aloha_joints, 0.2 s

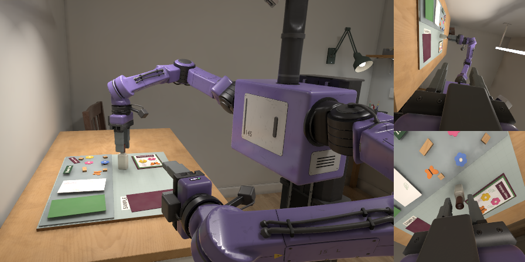R joints 138 68 39 109 -47 -95 96, 466 -353 935, 0 0 -100, -57 -82 0, 38. L joints 75 75 94 101 20 -75 10, 479 187 1030, 0 -100 0, 0 0 100, 52. Torso joints 701. Base. Camera 664 687 1268, -41 -88 -25, -91 42 4
[1.308, 1.306, 1.633, 1.768, 0.346, -1.302, 0.169, 0.55, 2.416, 1.180, 0.672, 1.908, -0.822, -1.665, 1.683, 0.40, 0.701, 0.000, 0.000, 0.000]

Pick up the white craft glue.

[1.308, 1.306, 1.633, 1.768, 0.346, -1.302, 0.169, 0.55, 2.415, 1.180, 0.672, 1.908, -0.822, -1.665, 1.683, 0.09, 0.701, 0.000, 0.000, 0.000]
